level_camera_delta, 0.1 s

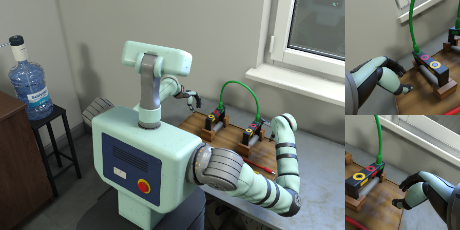R 394 953 1167, -24 94 26, 67 -4 74, 31, tips 13 17 104, 18 61 105, 4 62 105. L 82 953 1397, 31 94 -15, -58 6 -81, 32, tips 13 -17 104, 17 -61 105, 3 -61 105. Base. Camera 1092, -2 58 82, 100 3 0

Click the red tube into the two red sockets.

R495511479490501485501t500499500i500500500m500500500 L486512487512500512500t500500500i500500500m500500499 B500500500
